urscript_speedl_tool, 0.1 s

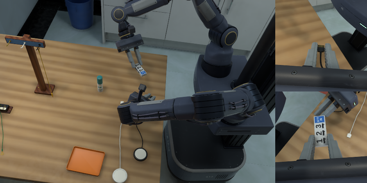R 58 855 823, 38 67 -64, -86 0 -51, 24. L 128 951 713, 47 50 73, 84 0 -55, 14. Camera 1009, 6 79 62, 100 -7 0

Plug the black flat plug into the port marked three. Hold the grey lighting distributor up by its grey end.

speedl(in_tool([-0.024, -0.090, 0.068, 0.54, -0.02, -0.46]), a=5) # right
rq_move(254) # right
speedl(in_tool([0.000, 0.000, 0.000, 0.00, 0.00, 0.00]), a=5) # left
rq_move(255) # left
